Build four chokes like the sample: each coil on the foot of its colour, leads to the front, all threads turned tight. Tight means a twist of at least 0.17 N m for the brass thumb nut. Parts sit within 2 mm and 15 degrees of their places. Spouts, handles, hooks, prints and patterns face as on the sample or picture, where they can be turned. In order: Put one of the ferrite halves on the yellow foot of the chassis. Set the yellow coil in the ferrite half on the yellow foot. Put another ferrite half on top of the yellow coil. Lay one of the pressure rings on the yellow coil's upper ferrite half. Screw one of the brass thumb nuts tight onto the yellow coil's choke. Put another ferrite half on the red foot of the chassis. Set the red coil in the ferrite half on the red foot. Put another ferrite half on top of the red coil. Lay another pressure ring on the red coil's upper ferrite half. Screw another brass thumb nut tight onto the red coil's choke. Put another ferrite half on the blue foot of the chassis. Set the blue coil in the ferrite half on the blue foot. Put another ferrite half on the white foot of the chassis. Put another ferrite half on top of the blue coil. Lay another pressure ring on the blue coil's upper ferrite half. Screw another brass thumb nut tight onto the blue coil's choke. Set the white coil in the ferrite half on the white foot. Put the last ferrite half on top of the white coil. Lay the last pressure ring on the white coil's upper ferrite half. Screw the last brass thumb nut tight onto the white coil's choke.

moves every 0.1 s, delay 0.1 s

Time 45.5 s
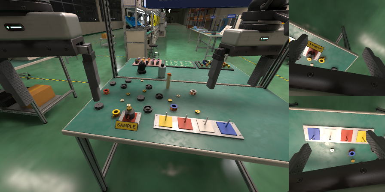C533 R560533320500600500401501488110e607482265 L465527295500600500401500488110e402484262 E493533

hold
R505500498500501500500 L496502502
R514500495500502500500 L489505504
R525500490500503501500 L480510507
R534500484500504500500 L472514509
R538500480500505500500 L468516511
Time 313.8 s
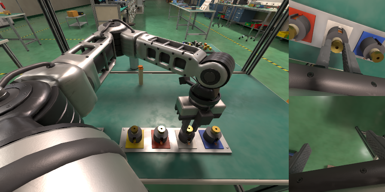C541 R611529185500600500451500587110e579507130 L539581305500600500600500496023e480522347 E549541

L499501500500557500500
L499501501500556500500
L499501501500556500500
L499501501500556500500e499500500
L499501501500556500500
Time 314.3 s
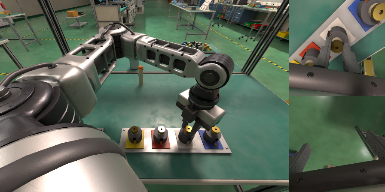C541 R611529186500600500451500587110e579507130 L539581306500600500547500412023e479524347 E549541

L500501501500557500500
L500501501500553500500
L500501501500533500500e500499500
L500501501500512500500
hold
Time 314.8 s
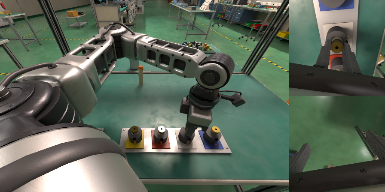C541 R611529185500600500451500587110e579507130 L539581306500600500467500405023e480524347 E549541

hold
L500500500
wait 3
L500500500500500500510
L500500500500500500509
hold
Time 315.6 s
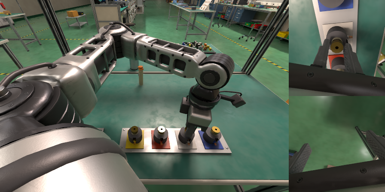C541 R611529185500600500451500587110e579507129 L539581305500600500467500406033e480524347 E549541

hold
L500500500500499500500
L500500500500482500500
L500501501500460500500
L500501500500447500500
L500500500500445500500e500498500
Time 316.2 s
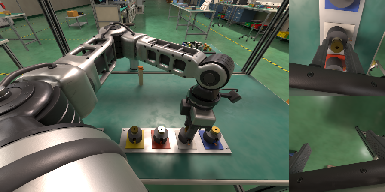C541 R611529185500600500451500587110e579507129 L539581305500600500485500401032e480524347 E549541

L500500500500445500500
L500500500500445500500
L500500500500445500500e500499500
L500500500500444500500
L500500500500444500500
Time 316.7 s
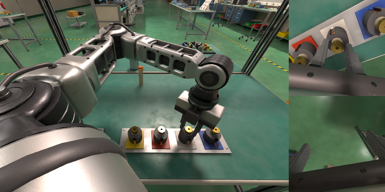C541 R611530185500600500451500587110e579507129 L539582306500600500583500444032e479524347 E549541

L500500500500445500500e500498500
L500500500500445500500
L500500500500445501500
L500500500500445501500e501498500
L500500500500445500500
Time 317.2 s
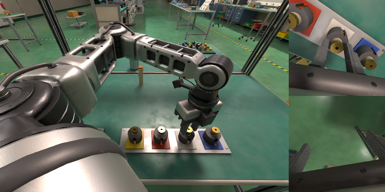C541 R611530185500600500451500587110e579507129 L539582306500600500591500541032e480524347 E549541

L500500500500444500500
L500500500500444500500
L500500500500445500500e500498500
L500500500500445500500
L500500500500445500500
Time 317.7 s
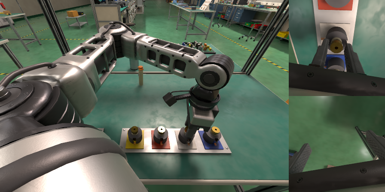C541 R611530185500600500451500587110e579507129 L539582306500600500511500599032e480523347 E549541

L500500500500445500500e501497499
L500500500500445500500
L500499500500444500500
L500500500500444500500
L500501500500445500500e500497500
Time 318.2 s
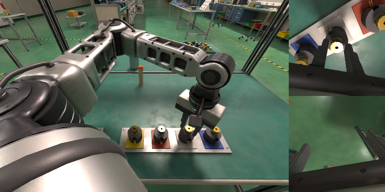C541 R611529185500600500451500587110e579507130 L539581306500600500421500561032e480522347 E549541

L500500500500445500500
L500500500500445499500
L500500500500445500500
L500500500500446500500
L500500500500463500500e500498500
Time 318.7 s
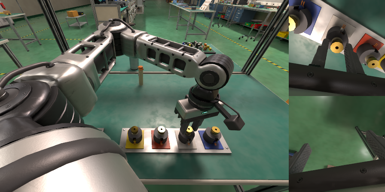C541 R611529185500600500451500587110e579507129 L539582306500600500407500464032e480522347 E549541

L500500500500485500500
L500500500500497500500
L500500500500500500481
hold
L500500500
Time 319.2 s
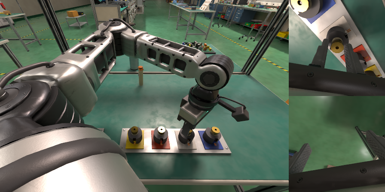C541 R611530185500600500451500587110e579507129 L539582306500600500423500436023e480522347 E549541

hold
L500500500500501500500
L500500500500518500500
L500500500500540500500
L500500500500553500500e500500500
L500500500500555500500
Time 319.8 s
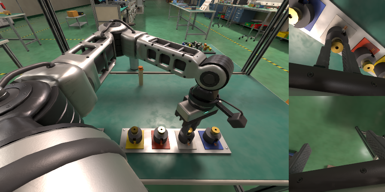C541 R611530185500600500451500587110e579507129 L539582306500600500408500460022e480522347 E549541

L500500500500555500500
L500500500500555500500
L500500500500556500500e500499500
L500500500500556500500
L499500500500555500500
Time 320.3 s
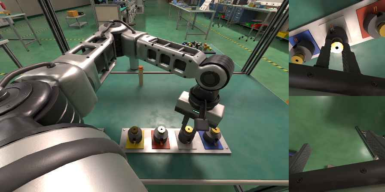C541 R611530185500600500451500587110e579507129 L539582306500600500425500566022e480523347 E549541

L499500500500555500500
L499500500500555500500e499499500
L499500500500555500500
L499500500500556500500
L499500500500556500500
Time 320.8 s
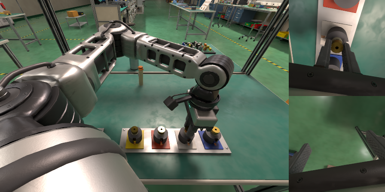C541 R610530185500600500451500587110e579507129 L539582305500600500517500599022e480523347 E549541

L499500500500555500500e499499500
L499500501500555500500
L499500501500555500500
L499500501500555500500
L499500501501556500500e500499500
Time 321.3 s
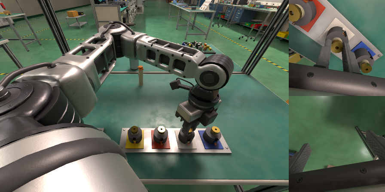C541 R611529186500600500451500587110e579507129 L539582305500600500593500537022e479524347 E549541

L500500501501556500500
L500500501500555500500
L500500501500555500500
L500500501500555500500e501499499
L500500501501555500500
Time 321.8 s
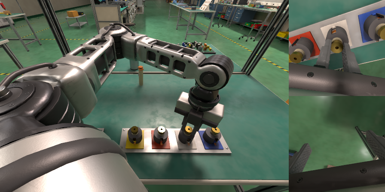C541 R611529186500600500451500587110e579507129 L539582305500600500579500439022e480525347 E549541

L500500501500555500500
L500500501500556500500
L500500501500556500500e500498500
L500500500500554500500
L500500500500537500500
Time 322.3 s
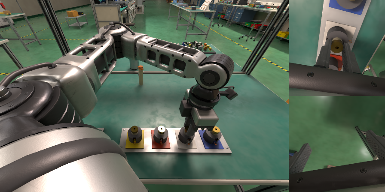C541 R611529185500600500451500587110e579507130 L539582305500600500489500401022e480524347 E549541

L500500500500515500500
hold
hold
L500500500500500500510
hold
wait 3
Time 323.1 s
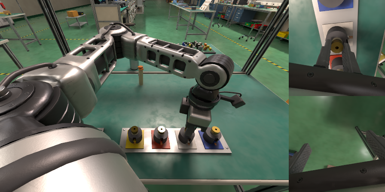C541 R611529185500600500451500587110e579507129 L539582305500600500467500406028e480524347 E549541

hold
L500500500500491500500
L500500500500470500500
L500500500500453500500
L500500500500446500500e500498500
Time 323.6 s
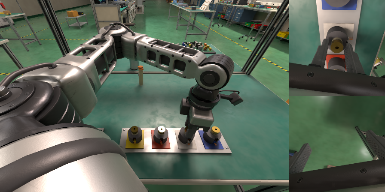C541 R611529185500600500451500587110e579507129 L539582305500600500477500403032e480525347 E549541

L500500500500445500500
L500500500501445500500
L500500500501445500500e500497500
L500500500500445500500
L500500500500444500500
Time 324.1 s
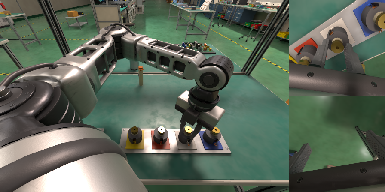C541 R611529186500600500451500587110e579507129 L539582305500600500576500435032e480524347 E549541

L500500500500444500500
L500500500500445500500e500498500
L500500500500445500500
L500500500500445500500
L500500500500445500500
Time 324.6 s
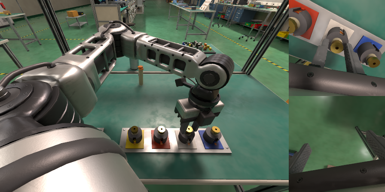C541 R611529185500600500451500587110e579507130 L539582306500600500595500532032e480523347 E549541

L500500500500445500500e500497500
L500500500500444500500
L500500500500444500500
L500500500500445500500
L500500500500445500500e500498500
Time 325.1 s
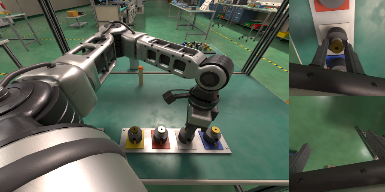C541 R611529185500600500451500587110e579507129 L539582305500600500531500595032e480523347 E549541

L500500500500445500500
L500500500500445500500
L500500500500445500500e500499500
L500500500500444500500
L500500500500444500500
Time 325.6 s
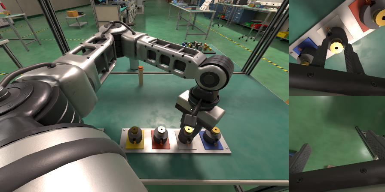C541 R611530185500600500451500587110e579507129 L539582306500600500428500569032e480523347 E549541

L500500500500445500500e499496500
L500500500500445499500
L500500500500445499500
L500500500500445500500
L500500500500453500500
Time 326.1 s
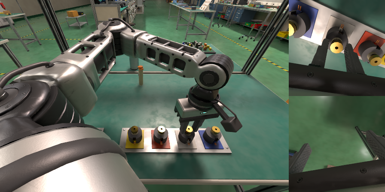C541 R611529186500600500451500587110e579507129 L539582306500600500403500474032e479522347 E549541

L500500500500474500500
L500500500500492500500
hold
L500500500500500500481
L500500500
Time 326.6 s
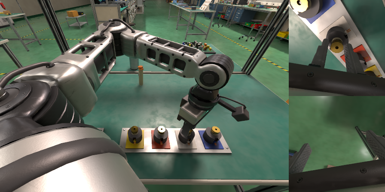C541 R611529185500600500451500587110e579507129 L539582305500600500423500436032e480522347 E549541

hold
hold
L500500500500509500500
L500500500500530500500e500498500
L500500500500547500500
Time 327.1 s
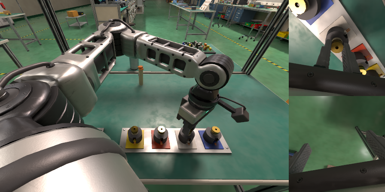C541 R611529185500600500451500587110e579507129 L539582305500600500417500444022e480522347 E549541

L500500500500554500500
L500500500500555500500
L500500500500556500500e500500500
L500500500500556500500
L500500500500555500500
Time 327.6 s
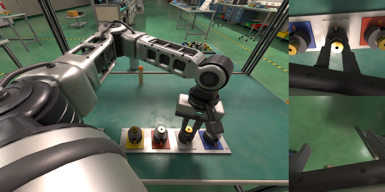C541 R611530185500600500451500587110e579507129 L539582306500600500408500540022e480523347 E549541

L500500500500555500500e500500500
L499500500500555500500
L499500500500555500500
L499500500500556500500e501499499
L499500500500556500500
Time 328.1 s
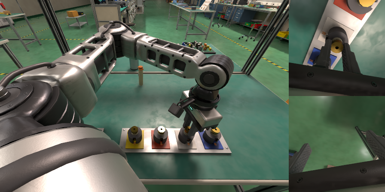C541 R611529186500600500451500587110e579507129 L539582305500600500486500599022e480523347 E549541

L499500500500555500500
L499500500500555500500
L499500500500556500500e500499500
L499500501500556500500
L499500501500555500500
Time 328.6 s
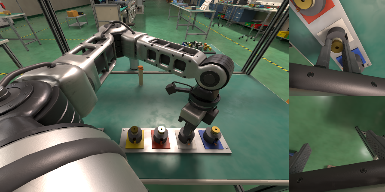C541 R610529185500600500451500587110e579507129 L539582305500600500578500563022e480524347 E549541

L499500501500555500500
L500500501500555500500e500500500
L500500501501555500500
L500500501501555500500
L500501501500556500500
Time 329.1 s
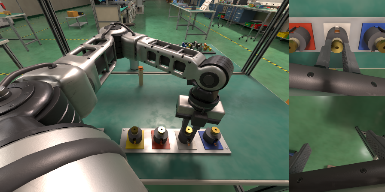C541 R611530185500600500451500587110e579507129 L539582305500600500594500466022e480524347 E549541

L500501501500556500500e501498499
L500501501500555500500
L500501501500555500500
L500501501500555500500
L500501500500555500500
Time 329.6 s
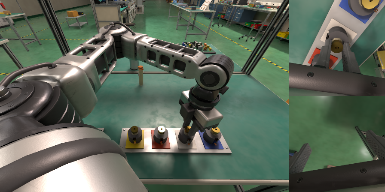C541 R611529186500600500451500587110e579507130 L539582305500600500520500402022e480524347 E549541

L500501500500547500500e500498500
L500501500500526500500
L500501500500508500500
hold
hold
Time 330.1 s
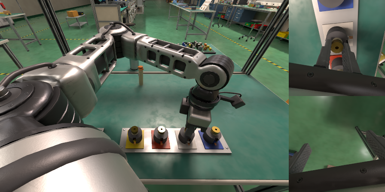C541 R611529185500600500451500587110e579507129 L539582305500600500466500406022e480524347 E549541

L500501500500500500510
hold
hold
hold
L500499500500491500500
L500499500500470500500
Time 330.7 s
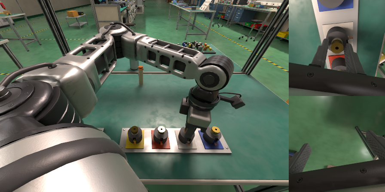C541 R611529185500600500451500587110e579507129 L539582305500600500466500406032e480524347 E549541

L500500500500453500500
L500500500500446500500
L500500500500445500500e500498500
L500500500500444500500
L500500500501444500500
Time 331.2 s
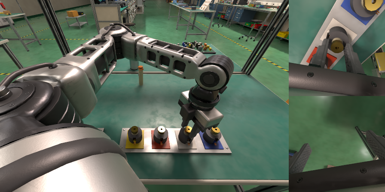C541 R611529185500600500451500587110e579507129 L539582305500600500534500406032e480524347 E549541

L500500500501445500500e500497500
L500500500500445500500
L500500500500445500500
L500500500500445500500
L500500500500445500500
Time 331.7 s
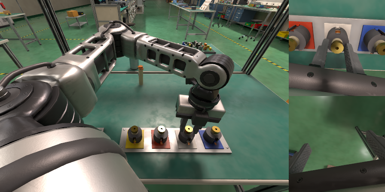C541 R611529185500600500451500587110e579507130 L539582306500600500600500491032e480523347 E549541

L500500500500444500500e500497500
L500500500500444500500
L500500500500445500500
L500500500500445500500
L500500500500445500500e500498500
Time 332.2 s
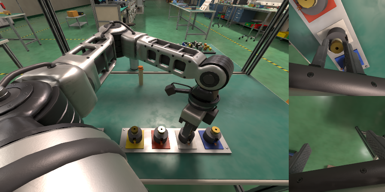C541 R611529185500600500451500587110e579507129 L539582306500600500559500581032e480523347 E549541

L500500500500445500500
L500500500500445500500
L500500500500444500500
L500500500500444500500e500498500
L500500500500445500500
